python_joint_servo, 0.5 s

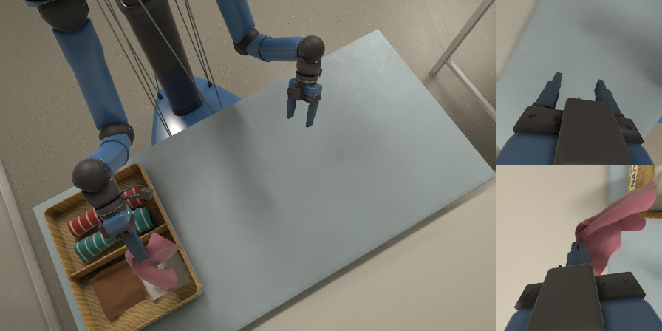R joints 13 40 107 11 -91 83, 719 -326 403, 83 -1 -55, -55 0 -83, 2. L joints 20 11 122 34 -107 -74, 530 251 199, 48 -39 -78, -86 -38 -34, 66. Torso joints 672. Base. Camera 932 -107 1318, -29 12 -95, 49 87 -4
right.servo_j([0.234, 0.695, 1.867, 0.188, -1.585, 1.445])
right.gripper.move(0.002)
left.servo_j([0.346, 0.191, 2.123, 0.592, -1.870, -1.299])
left.gripper.move(0.066)
torso.move(0.672)
base.move(0.000, 0.000, 0.000)

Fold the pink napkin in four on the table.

right.servo_j([0.093, 0.646, 2.003, 0.077, -1.641, 1.523])
right.gripper.move(0.000)
left.servo_j([0.333, 0.178, 2.081, 0.857, -1.728, -1.112])
left.gripper.move(0.048)
